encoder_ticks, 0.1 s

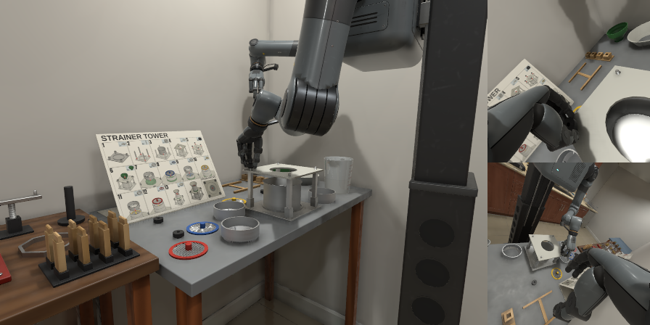R joints 67 58 -53 62 118 -102 -96, 600 -301 404, 0 0 -100, -47 88 0, 63, tips 17 7 124, 27 86 125, 6 86 125, -13 40 67. L joints 0 17 -52 109 -10 -66 37, 428 -4 162, -1 2 -100, -93 37 2, 23, tips 16 -26 124, 25 -64 124, 6 -67 125, -14 -43 56. Torso joints 853. Base. Camera -131 775 312, 60 -79 -15, -80 -60 0
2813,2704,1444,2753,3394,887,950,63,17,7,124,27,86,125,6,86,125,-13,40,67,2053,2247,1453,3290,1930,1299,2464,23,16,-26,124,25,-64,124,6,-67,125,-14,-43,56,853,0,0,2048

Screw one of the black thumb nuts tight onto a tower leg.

2813,2704,1444,2753,3393,887,950,63,17,7,124,27,87,125,6,87,125,-13,40,66,2053,2246,1453,3286,1930,1303,2465,8,17,-34,122,25,-61,123,6,-62,123,-13,-43,56,853,0,0,2048
